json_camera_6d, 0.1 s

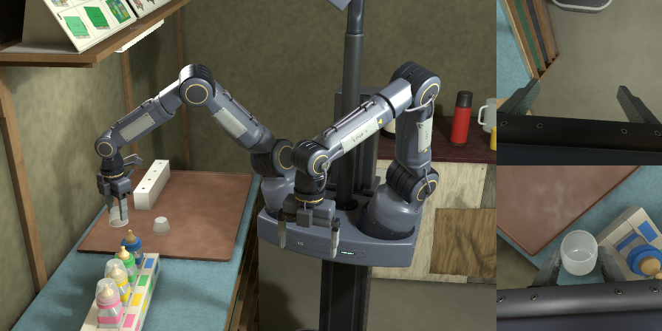R -393 142 1685, 1 91 41, 74 27 -61, 51. L 137 188 1296, 2 91 41, 93 14 -34, 110. Base. Camera 988, -1 -91 -41
{"right": {"position": [-0.393, 0.142, 1.685], "rotation": [0.670, -0.315, 0.673, 0.742, 0.271, -0.613], "gripper": 0.051}, "left": {"position": [0.137, 0.188, 1.296], "rotation": [0.370, -0.391, 0.843, 0.929, 0.139, -0.343], "gripper": 0.110}, "base": [0.000, 0.000, 0.000]}

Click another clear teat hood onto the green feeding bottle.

{"right": {"position": [-0.381, 0.135, 1.630], "rotation": [0.669, -0.315, 0.673, 0.743, 0.268, -0.614], "gripper": 0.041}, "left": {"position": [0.137, 0.188, 1.295], "rotation": [0.370, -0.390, 0.843, 0.929, 0.140, -0.342], "gripper": 0.110}, "base": [0.000, 0.000, 0.000]}
